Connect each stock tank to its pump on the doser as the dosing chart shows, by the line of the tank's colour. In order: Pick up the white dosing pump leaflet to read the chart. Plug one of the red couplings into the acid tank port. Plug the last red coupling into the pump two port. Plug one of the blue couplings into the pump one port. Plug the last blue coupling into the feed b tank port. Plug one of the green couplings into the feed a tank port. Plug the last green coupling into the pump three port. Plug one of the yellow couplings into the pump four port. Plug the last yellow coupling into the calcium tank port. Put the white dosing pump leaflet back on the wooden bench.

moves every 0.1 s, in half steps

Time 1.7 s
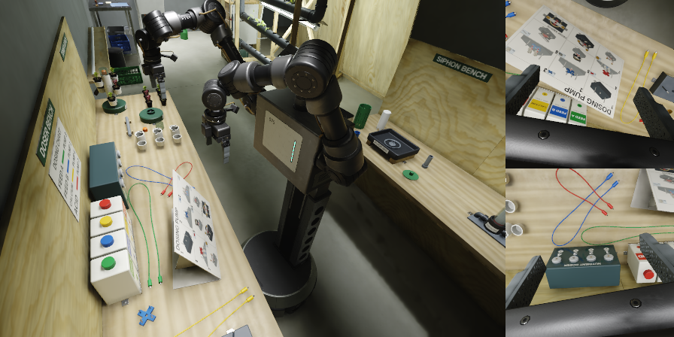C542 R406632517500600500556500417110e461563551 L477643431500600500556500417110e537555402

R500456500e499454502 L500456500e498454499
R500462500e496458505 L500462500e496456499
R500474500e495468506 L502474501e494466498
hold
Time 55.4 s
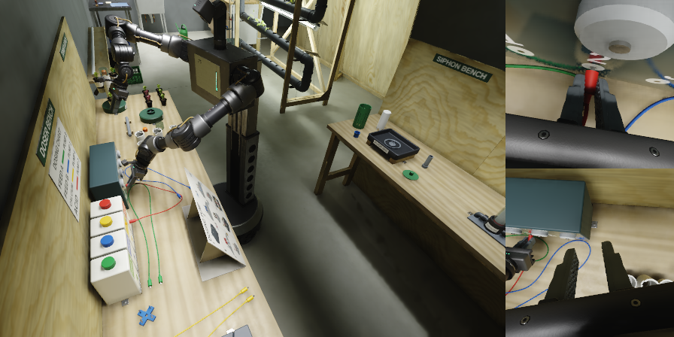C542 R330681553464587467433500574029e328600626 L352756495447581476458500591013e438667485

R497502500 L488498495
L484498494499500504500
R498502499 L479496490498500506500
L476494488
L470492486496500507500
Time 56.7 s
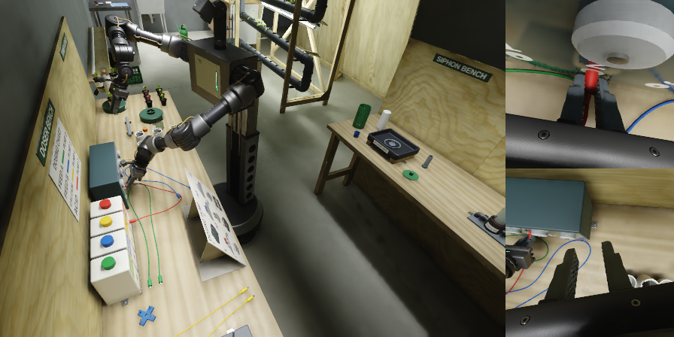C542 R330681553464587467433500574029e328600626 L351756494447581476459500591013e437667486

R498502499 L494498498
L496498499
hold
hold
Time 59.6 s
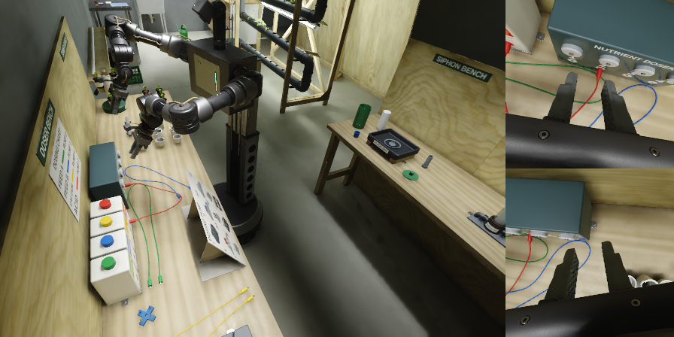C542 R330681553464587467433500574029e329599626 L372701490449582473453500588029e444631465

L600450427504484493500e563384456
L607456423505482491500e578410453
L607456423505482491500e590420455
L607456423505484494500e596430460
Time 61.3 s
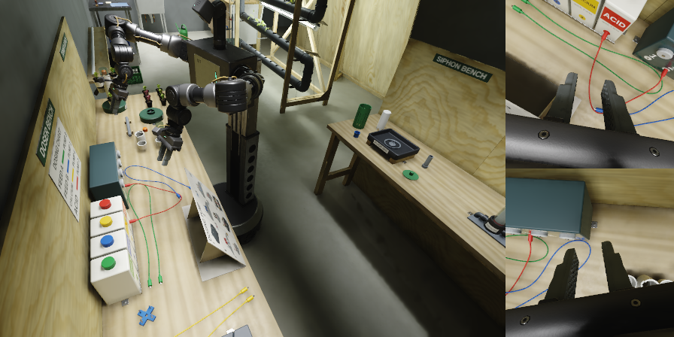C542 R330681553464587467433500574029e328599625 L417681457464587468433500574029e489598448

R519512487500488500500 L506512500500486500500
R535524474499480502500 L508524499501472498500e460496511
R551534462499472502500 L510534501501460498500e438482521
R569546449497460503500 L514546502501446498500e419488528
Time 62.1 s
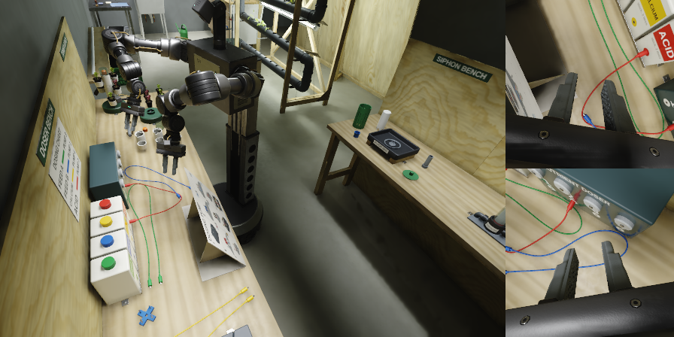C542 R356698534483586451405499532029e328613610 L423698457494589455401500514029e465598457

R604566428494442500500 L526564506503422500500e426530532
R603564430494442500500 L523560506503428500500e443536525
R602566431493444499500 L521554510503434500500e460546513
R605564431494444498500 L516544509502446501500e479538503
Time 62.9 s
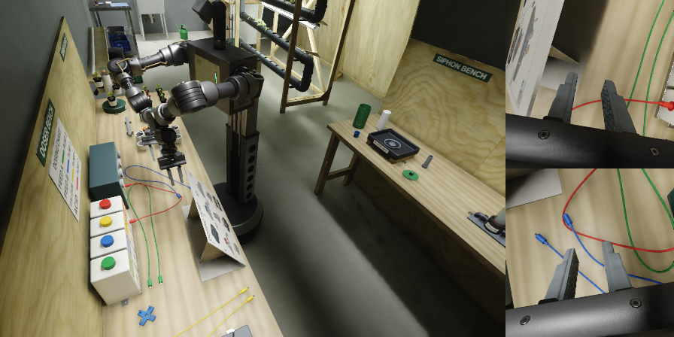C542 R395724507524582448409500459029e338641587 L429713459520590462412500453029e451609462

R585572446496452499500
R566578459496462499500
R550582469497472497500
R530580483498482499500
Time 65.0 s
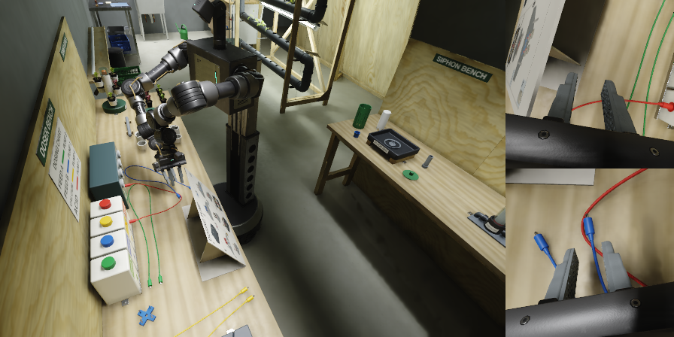C542 R409751497537581455423500437029e354661574 L429713459520590462412500453029e451609462

R525536474500502500500
R530546468
R530550465
R524546468
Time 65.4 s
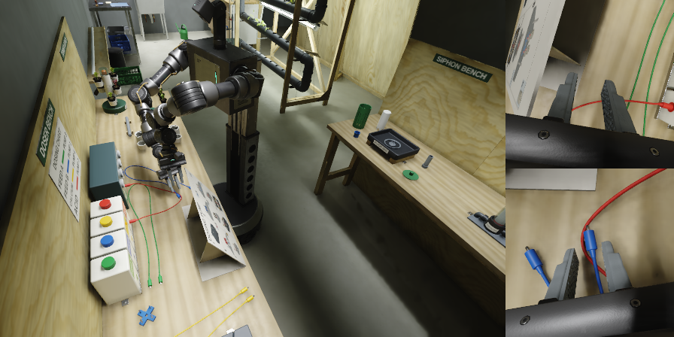C542 R415760491537581455422500437029e362668569 L429713459520590462412500453029e451609462

R519536477
R512524486
R506514492
hold
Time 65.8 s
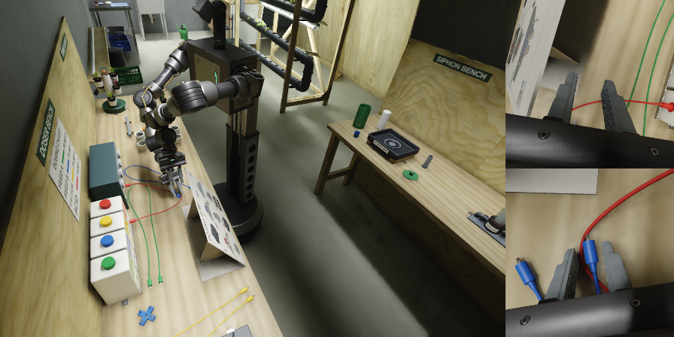C542 R417764488537581454422500437029e369672567 L429713459520590462412500453029e451609462

hold
hold
R502500501500502500486
hold
hold
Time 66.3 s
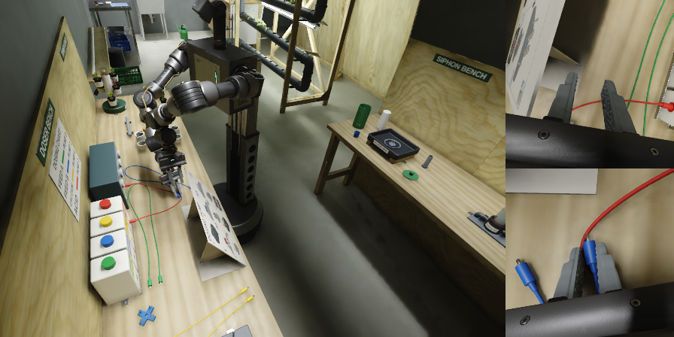C542 R417765488537581454422500438015e369672567 L429713459520590462412500453029e451609462

hold
R494500498
R488500493
R483498486500500500497
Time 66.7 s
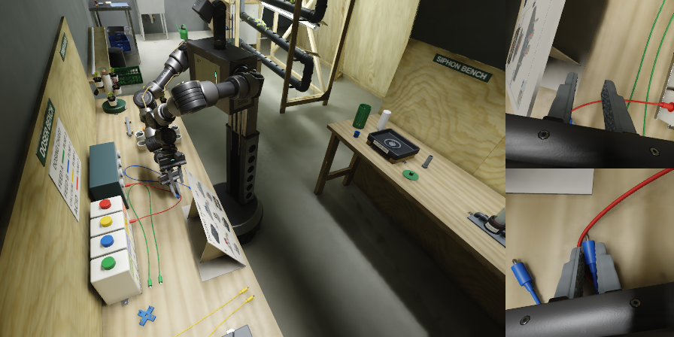C542 R416765488537581454422500438014e369672567 L429713459520590462412500453029e451609462

R482498485500500500509
R485504487
R491512495
R498516499
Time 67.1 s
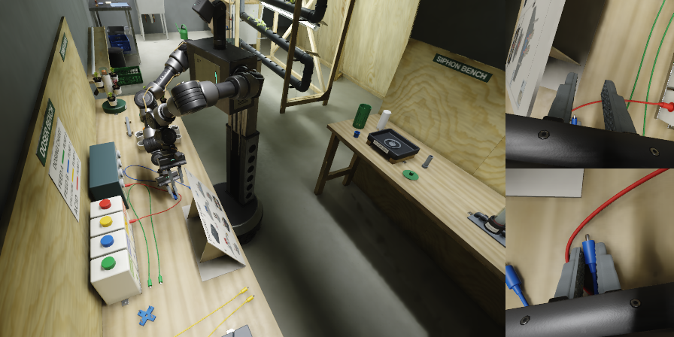C542 R413765485537581454422500438015e371672566 L429713459520590462412500453029e451609462

R499518502
R500514500
R500510500500498500490
hold
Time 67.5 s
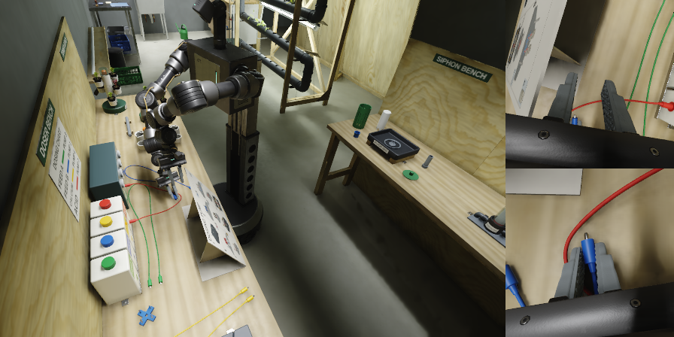C542 R413766486537580454422500437015e372673566 L429713459520590461412500453029e451609462

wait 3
L498500499
hold
hold
R500504500
R500494500
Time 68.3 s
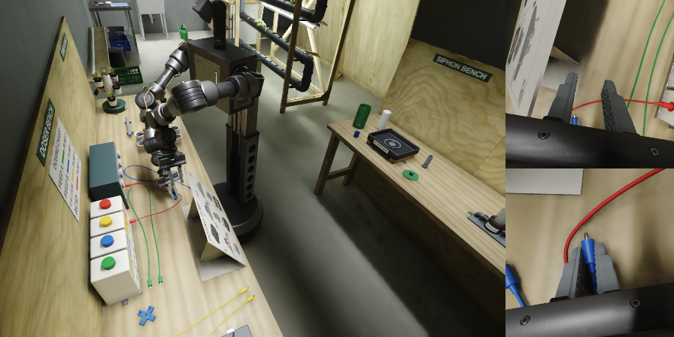C542 R413766486537580454422500437013e371673566 L429713459520590462412500453029e451609462

R500476500
R498456499
R494438500500502500500
R490426499502504501500
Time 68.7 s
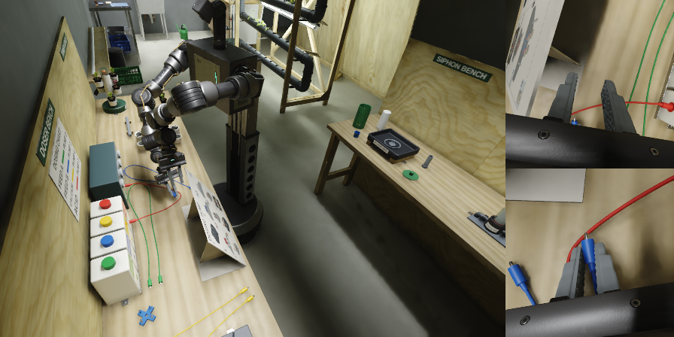C542 R413759485537581454422500438013e367668566 L429713459520590462412500453029e451609462

R477422496502506501500
R460424495503508503500
R440428494506514502500
R426432492507518504500
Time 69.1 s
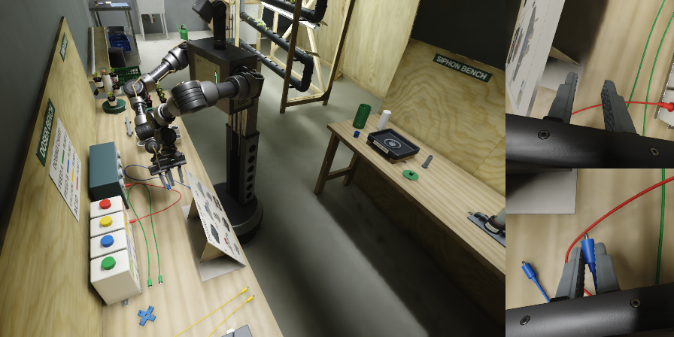C542 R406745485532582453418500443013e359657567 L429713459520590462412500453029e451609462

R414434490507520504500
R407436490507522504500 L500500503
R404436490509522505500 L499504510500496500500
R402438489509524505500 L496508520498494499500
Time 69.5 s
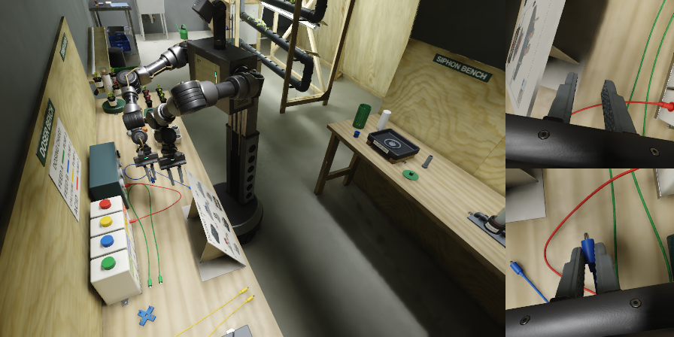C542 R388732483524585454411500455013e353647569 L429713459521590462412500452029e451610462

R402436489509524505500 L492516540497488497500e461514528
R403438491509524505500 L490522559495480496500e438514549
R409440494507520504500 L484530581494472495500e422518568
R419446494507518504500e498450496 L480536598492468494500e410522589
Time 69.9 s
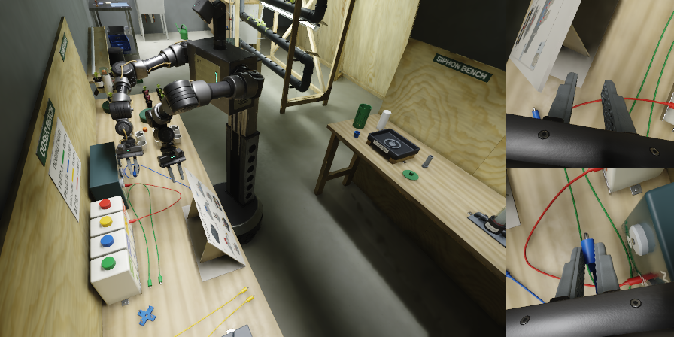C542 R370720481514588456405500469013e350637569 L427717469527588462419500442029e440612470

R434458494506516502500 L480540611491466492500e413540591
R451466493506512502500 L480542614491464492500e422556593
R471482497504508501500 L481544612494462492500e436562585
R486490498 L481548610494464492500e441562589
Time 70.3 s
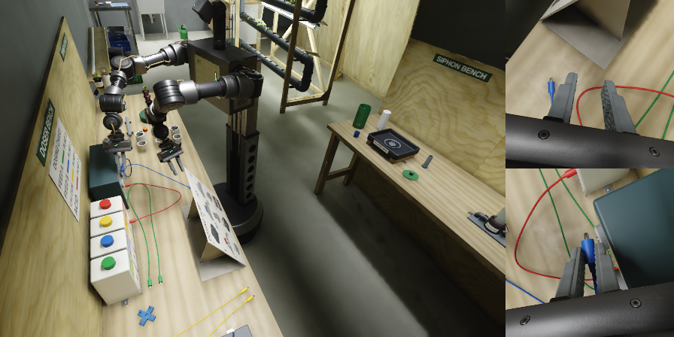C542 R360713480510590458403500477013e350631568 L423725491540585465435500424029e425622488

L483552595494468492500e453568584
L486562582495474493500e467574574
L488568558498480496500
R501500498 L493574539500488497500
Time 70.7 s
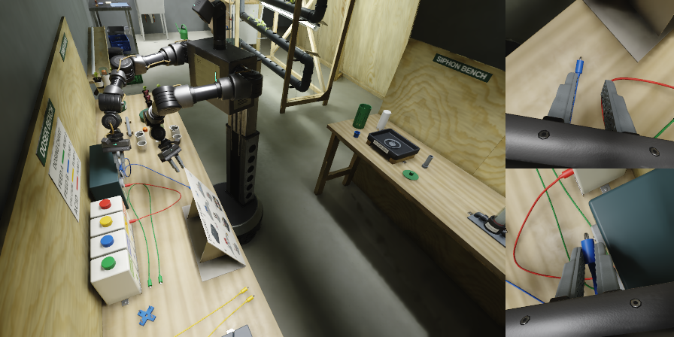C542 R359713480510590458402500478013e350630568 L420737507550581471450500413029e418635503

L497570519498494499500
L499560507
L499540502
L500524500
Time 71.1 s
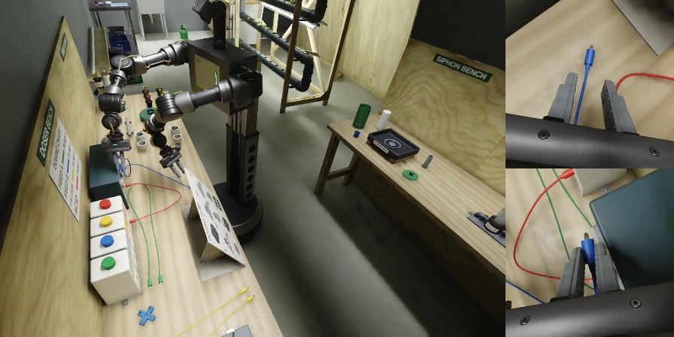C542 R359713480510590458403500478013e350630568 L420748510552581472453500412029e418646509

L500512500
hold
hold
hold
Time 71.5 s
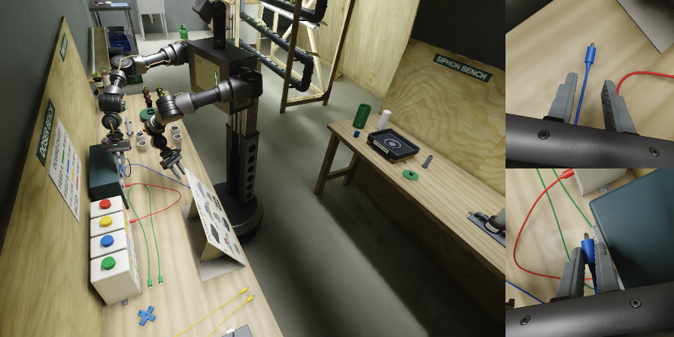C542 R359713480510590458403500478013e350630568 L420750510552581472452500412029e418648509

hold
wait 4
L504504498
L512512495
L522524490
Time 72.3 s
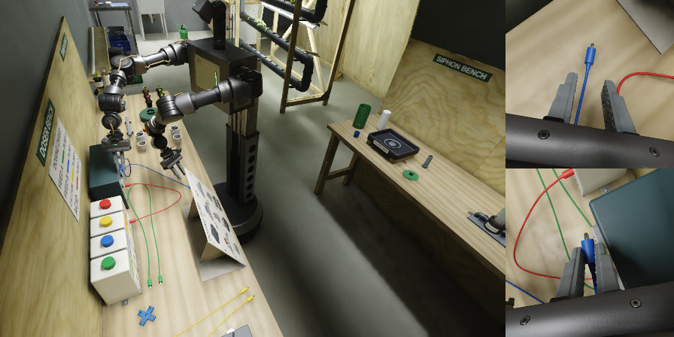C542 R359713480510590458402500478013e350630568 L421751509552581472452500412029e418648508

R503498500 L531536484
L537546481
L538550480e525546474
R500500500 L535548483
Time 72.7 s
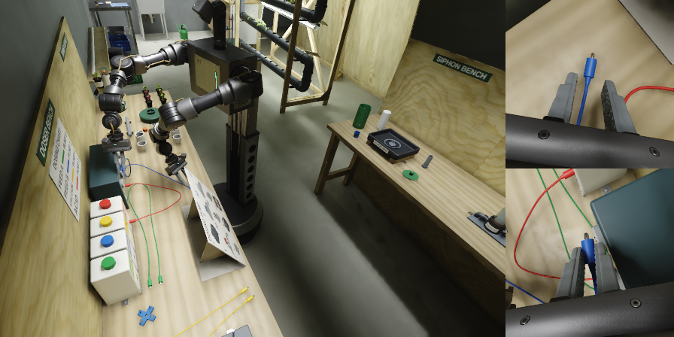C542 R359713480510590458402500478013e350630568 L427759506552581472452500412029e422655504

L528542485
L520532488
L514520493
L507510498
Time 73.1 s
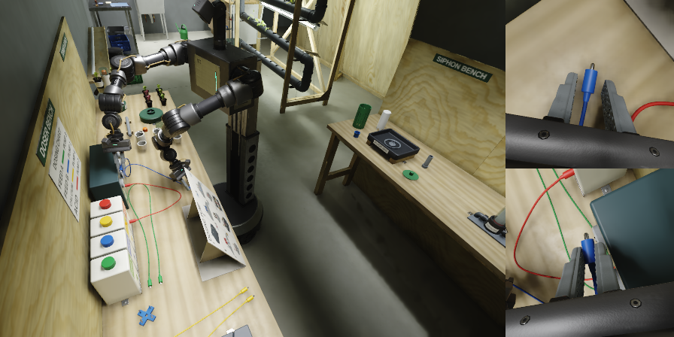C542 R359713480510590458402500478013e350630568 L431765504552581472452500412029e425660502

L503504500
hold
hold
L500500500501498498470
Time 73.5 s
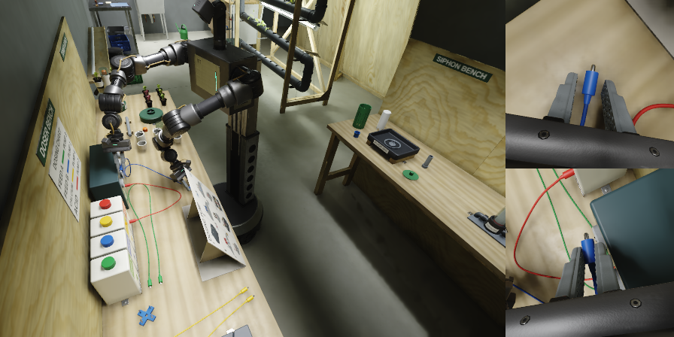C542 R359713480510590458402500478013e350630568 L432766503552581472452500412029e425661502

hold
L500500500500500500500
hold
hold
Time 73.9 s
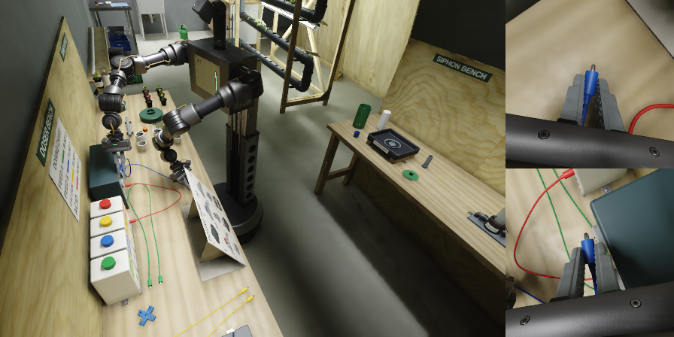C542 R359713480510590458403500478013e350630568 L432766503552581472453500412013e425661502

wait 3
R499494502500502500500 L500492500
R498486506 L500482500
R494474510497504500500 L501468498
R491464516497506500500 L502454501
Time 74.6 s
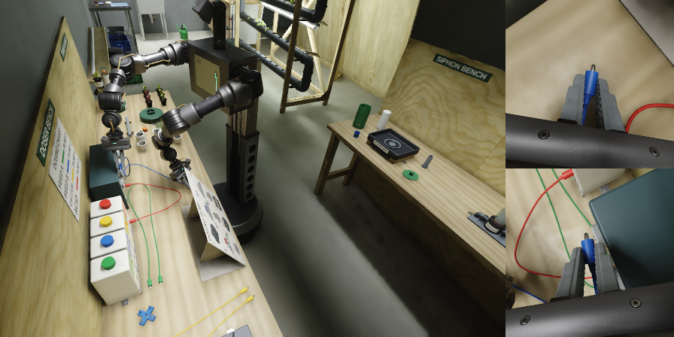C542 R358710481509590458402500479013e349629570 L432763503552581472453500412013e425658501

R490452521496510499500 L501436498500502500500
R487442525497512497500 L500420497501504498500
R485434527497512497500 L499406489501508498500e494418469
R486434530497512500500 L496400486500512497500e486404486
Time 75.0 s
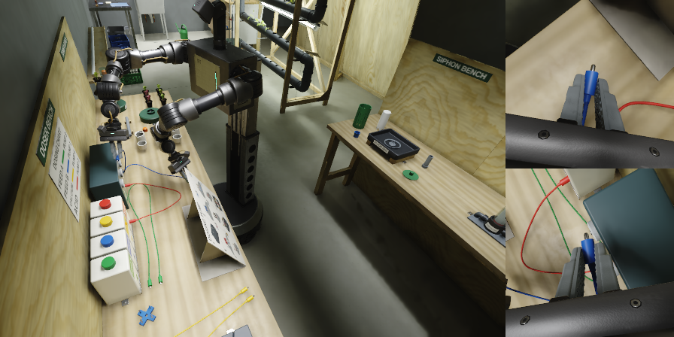C542 R356700485506589455401500486013e343623576 L432749503551581471450500413013e424647495

R486432530497512500500 L497392479498518499500e484388494
R486432530496512499500 L498388475497522497500e491390495
R484430528496512499500 L496384471498524496500e500388494
R486432530496512499500 L494386469498526496500e502380507
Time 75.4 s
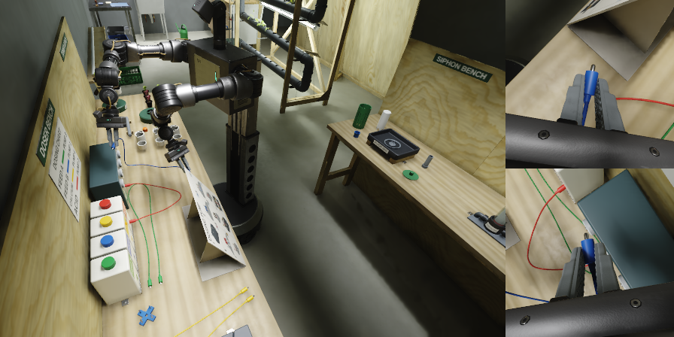C542 R353687491503587452400500495013e339615584 L431727498547580463439500421013e422625493

R486432530497512500500 L494384469500526497500e508372512
R484430528497512500500 L494382469498528499500
R486432530497512500500 L495384472497526497500
R486432530496514499500 L493386471497526497500e528382523
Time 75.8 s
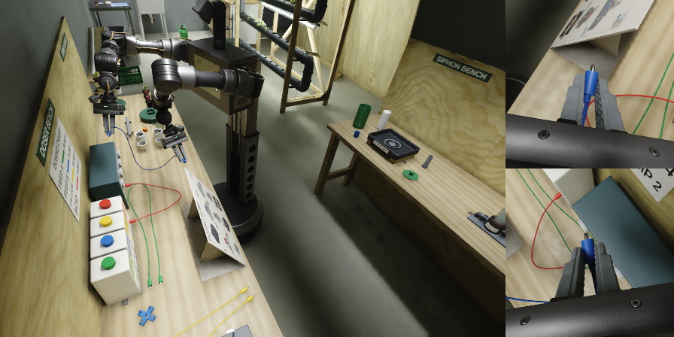C542 R350674497499586450400500503013e336608591 L429705492540579454425500434013e425602495

R484432528494514500500 L493384468497526497500e534378531
R481432531494514500500 L493382468497528497500e545380527
R481436539494514500500 L493384471498528499500e554396514
R478438544494518500500 L491388467498530499500e561404512
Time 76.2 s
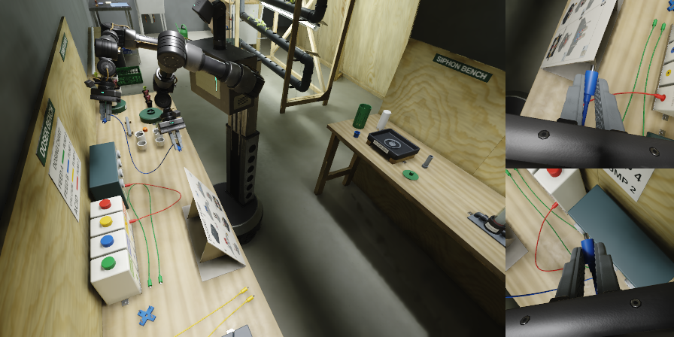C542 R347661503494584447401500512013e335601599 L428682486532578446414500449013e433579499

R472442552493522502500 L491394458497538497500
R466446563493528502500 L487398450495546496500
R461450572490532502500 L484404442494556498500
R457452579490534502500 L480410434493564499500
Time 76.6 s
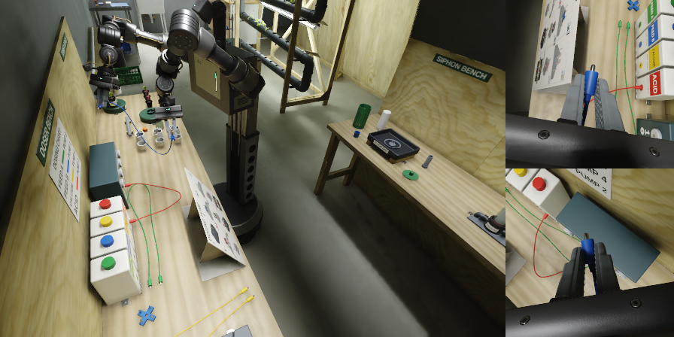C542 R341650515483581444404500529013e333595610 L425663477516576438403501476013e447563499

R455454582491534505500e494470576 L478418427493570502500
R455454582491534505500e505454578 L476422423493574502500
R455456582491534505500e512450576 L476424423493578502500
R455454582492536506500e521440575 L478424424493578502500
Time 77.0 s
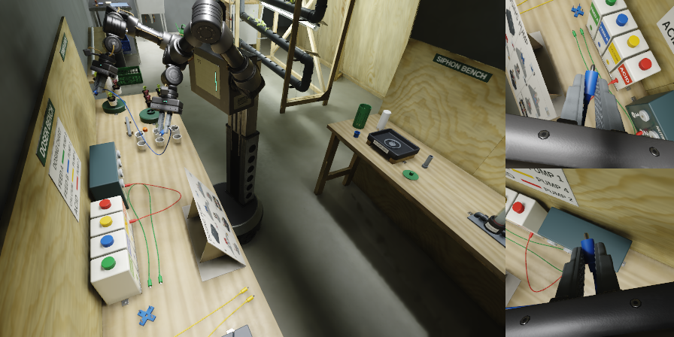C542 R331641531468576444414500550013e333588626 L420647463484574434403500524013e470554488

R457456582492534506500e527440570 L477426431492574504500e668524393
R459456580492534506500e527446564 L479432438495568503500e660558387
R463464568492528506500e526458553 L483446449495556503500e632566408
R468470557495524506500e523464541 L487458460497544503500
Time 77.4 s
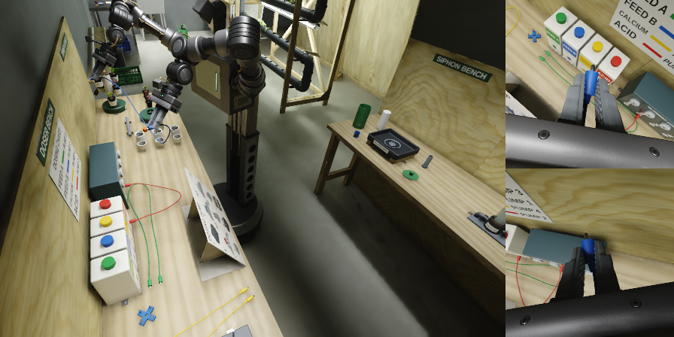C542 R324633546453571448427500568013e338578639 L417634451455571446423500564013e500562468

R477480540497516503500e521470528 L489474475497528503500
R484486528499512502500e516478516 L492484488499516502500
R490494515e509488508 L497492497
hold
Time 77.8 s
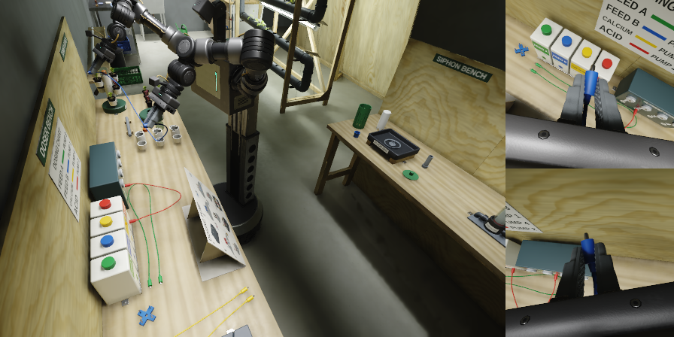C542 R321630552447570452433500574013e341574643 L415630447447570452432500574013e508567464

hold
hold
hold
hold
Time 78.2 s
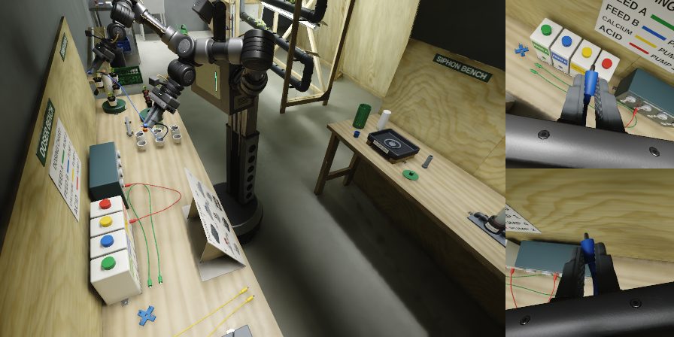C542 R320630552447570452433500574013e341574643 L415630447447570452432500574013e509567464

hold
L499500502
hold
hold
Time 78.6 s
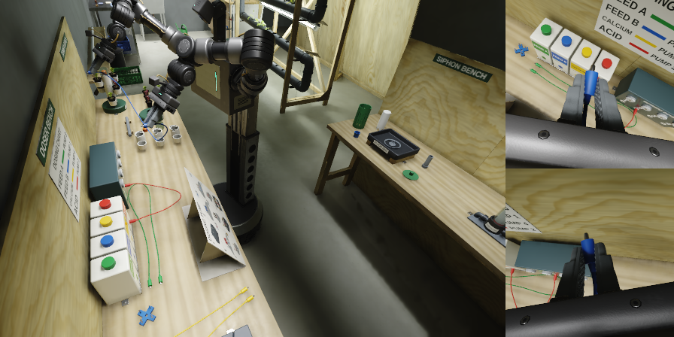C542 R320630552447570452433500574013e341574643 L415630447447570452432500574013e508567464

B500500503
B500500509
B500500517
B500500526
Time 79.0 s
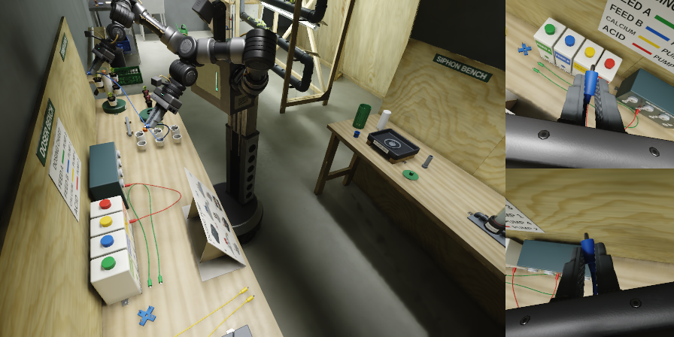C542 R321630548448570450431500572013e340574640 L419630446448570450431500572013e511567465

R503498497 L504500498 B500500533
L505500497 B500500540
B500500546
R503500500 B500500552
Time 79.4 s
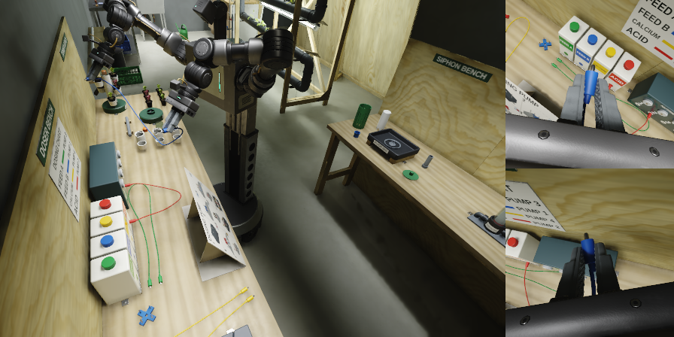C542 R328630531454570445423500564013e336574624 L436630440454570445423500564013e527567469

R503500500 B500500558
B500500564
L503500500 B500500568
B500500573
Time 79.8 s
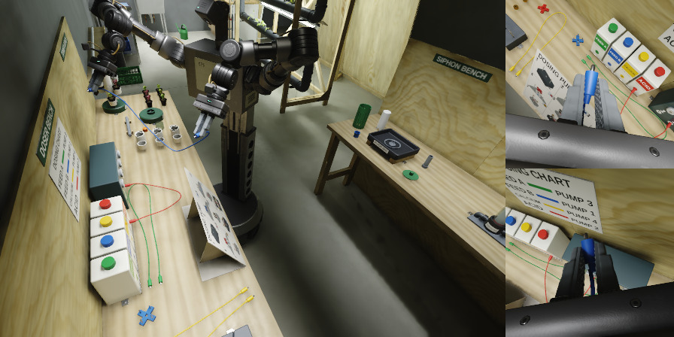C542 R343630505465570437413500549013e334574597 L466630436465570437413500549013e549567481

R503498500 B500500576
R503498500 B500500581
B500500583
B500500584
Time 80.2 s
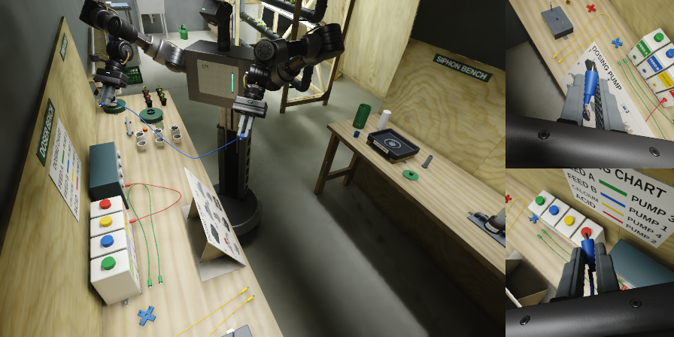C542 R368630476481570431404500527013e338573564 L504630438480570431404500527013e575567501

B500500585
B500500585
L500498503 B500500586
B500500585
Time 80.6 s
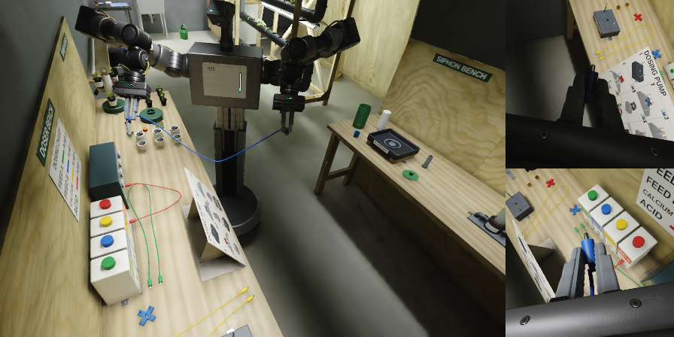C542 R402630453498570428400500502013e350573531 L543630450498570428400500502013e595567529

B500500583
B500500581
B500500579
B500500575
